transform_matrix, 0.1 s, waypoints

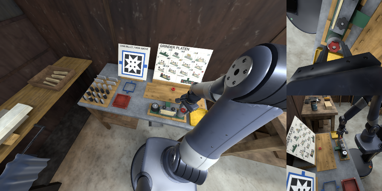R 381 -37 98, 0 0 -100, 79 61 0, 43. Base. Camera 12 170 703, 57 13 -81, 22 -97 0
matrix: -0.612 0.791 0.000 0.381 0.791 0.612 0.001 -0.037 0.001 0.000 -1.000 0.098; gripper: 0.043
base: 0.000 0.000 0.000

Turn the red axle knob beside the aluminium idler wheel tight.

matrix: -0.608 0.794 0.000 0.381 0.794 0.608 0.001 -0.037 0.001 0.000 -1.000 0.098; gripper: 0.027
